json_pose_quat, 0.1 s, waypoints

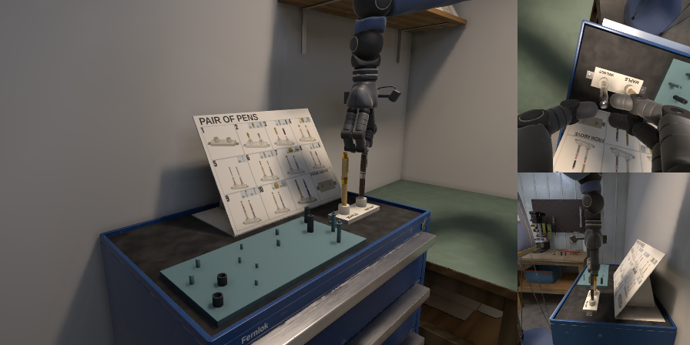R 634 -422 161, 0 0 -100, -6 100 0, 15, tips 0 -20 158, 15 18 160, -15 18 160. Base. Camera 304 400 312, 62 -75 -23, -77 -63 -2
{"arm": {"position": [0.634, -0.422, 0.161], "rotation": [0.001, -0.028, 1.000, -0.001], "gripper": 0.015, "thumb": [0.000, -0.020, 0.158], "index": [0.015, 0.018, 0.160], "middle": [-0.015, 0.018, 0.160]}, "base": [0.000, 0.000, 0.000]}

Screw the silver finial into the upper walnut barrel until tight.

{"arm": {"position": [0.631, -0.416, 0.161], "rotation": [0.000, -0.402, 0.916, 0.000], "thumb": [0.000, -0.020, 0.159], "index": [0.015, 0.018, 0.161]}}
